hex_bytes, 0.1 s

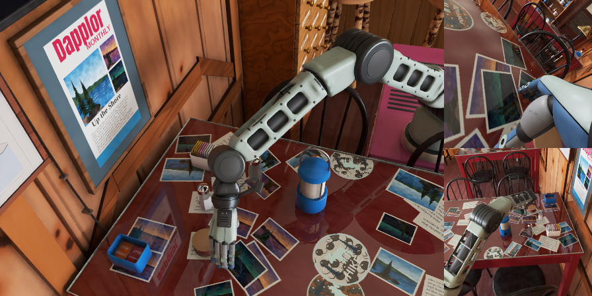R -58 861 508, -1 100 1, -14 1 -99, 81, tips 13 -10 103, 18 89 104, 3 90 105, -11 90 102, -24 88 86. Camera 1649, -7 71 70, 100 9 0

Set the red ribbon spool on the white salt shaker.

75F7EA802800800800000800800800800800800800800800800800800800800800
